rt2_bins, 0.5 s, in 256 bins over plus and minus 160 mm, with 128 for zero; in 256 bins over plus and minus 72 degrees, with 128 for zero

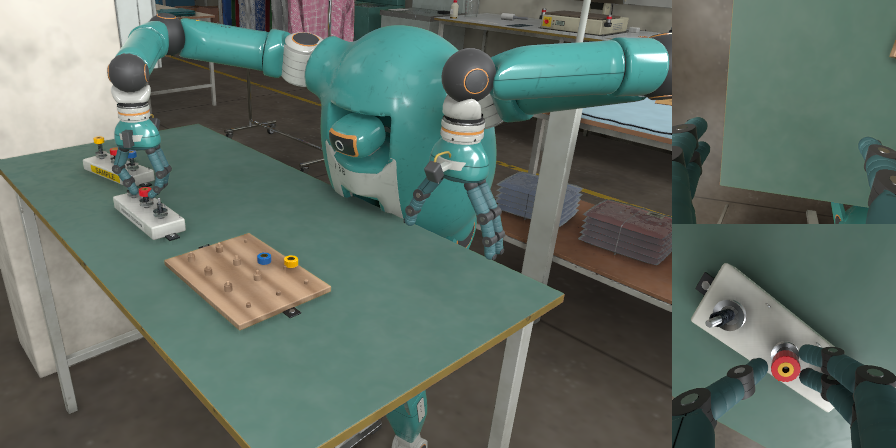R 498 -273 70, 0 0 -100, -55 84 0, 27, tips 0 -23 146, 12 21 147, -12 21 146. L 352 361 139, 0 0 -100, 0 -100 0, 126, tips 0 75 145, 12 -74 147, -12 -74 147. Camera 1068 763 531, -67 -60 -43, -67 74 2

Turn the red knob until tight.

0 128 130 128 128 127 234 203 128 130 128 128 128 128 128 127 128 128 128 128 128 128 128 0 128 128 128 128 128 128 128 128 128
